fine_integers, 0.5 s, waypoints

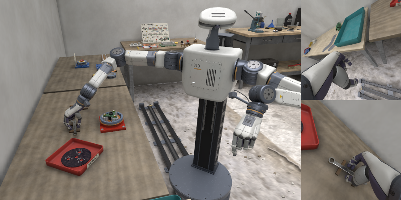R 558 -589 17, 0 0 -100, 76 -65 0, 25, tips 15 26 125, 24 67 127, 7 66 126, -9 40 60, -22 40 55. L 499 271 163, 0 0 -100, -99 17 0, 32, tips 15 -14 124, 15 -79 126, 6 -43 74, -9 -40 66, -21 -39 60. Base. Camera 1263 345 705, -77 -47 -44, -52 86 -1
55766,-58915,1689,-28518,-13170,-17,2541,1505,2611,12506,2393,6677,12659,681,6625,12574,-942,3996,6038,-2157,3953,5528,49886,27093,16264,20199,-24032,5,3191,1464,-1431,12442,1504,-7924,12564,599,-4321,7396,-948,-4024,6577,-2110,-3889,5981,0,0,0

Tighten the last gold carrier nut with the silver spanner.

55765,-58976,1642,-28518,-13173,-17,2504,1500,2689,12503,2387,6624,12562,680,6700,12568,-987,4005,6538,-2109,3923,5901,49885,27096,16265,20200,-24032,5,3208,1481,-1377,12492,1499,-7942,12565,597,-4329,7396,-951,-4036,6572,-2089,-3889,5991,-1,1,3
